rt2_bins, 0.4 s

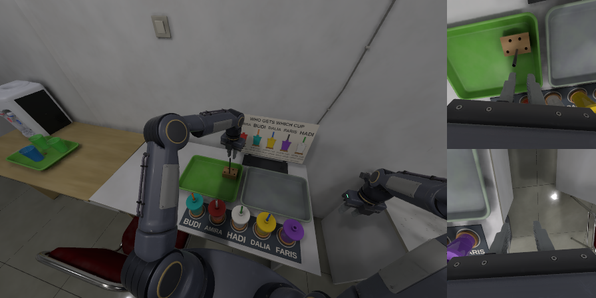R 447 -408 163, 0 0 -100, 0 -100 0, 39. L 581 124 219, -1 0 -100, -26 -96 0, 19. Base. Camera 53 21 789, 69 19 -70, 27 -96 0

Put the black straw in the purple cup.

0 128 128 128 128 128 128 165 136 136 121 128 128 128 212 128 128 128
